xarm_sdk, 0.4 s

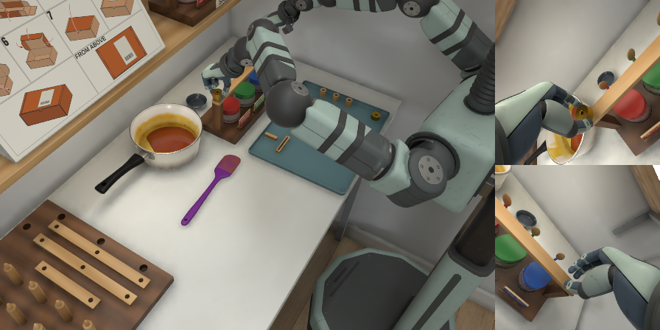R 673 -46 171, 0 -1 -100, 98 19 0, 12, tips 13 28 104, 20 52 105, 5 52 105, -8 34 56. L 637 206 158, 0 1 -100, -98 -19 0, 13, tips 13 -21 104, 13 -55 105, 5 -38 52, -8 -36 47. Base. Camera -48 888 971, 42 -50 -76, -74 -67 3
right.set_servo_cartesian([672.6, -46.3, 171.5, -179.7, 0.6, 100.7])
right.set_gripper_position(121)
right.move_thumb(12.8, 27.7, 104.2)
right.move_index(20.1, 51.5, 105.3)
right.move_middle(4.9, 52.0, 105.4)
right.move_ring(-8.4, 33.7, 55.6)
left.set_servo_cartesian([636.9, 206.3, 158.3, 180.0, 0.7, -79.0])
left.set_gripper_position(134)
left.move_thumb(12.6, -21.3, 103.9)
left.move_index(12.9, -55.2, 105.1)
left.move_middle(5.4, -37.9, 52.3)
left.move_ring(-8.5, -36.4, 46.8)
base.move(0.0, 0.0, 0.0)

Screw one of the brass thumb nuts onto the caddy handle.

right.set_servo_cartesian([672.5, -46.4, 171.5, -179.8, 0.6, 100.7])
right.move_thumb(12.7, 27.4, 104.2)
right.move_index(19.7, 52.0, 105.9)
right.move_middle(4.6, 51.8, 105.5)
right.move_ring(-8.4, 33.9, 56.2)
left.set_servo_cartesian([637.7, 208.3, 155.8, 179.9, 0.7, -79.0])
left.set_gripper_position(0)
left.move_thumb(13.8, -32.0, 101.5)
left.move_index(14.5, -44.2, 102.0)
left.move_ring(-8.4, -36.5, 46.9)
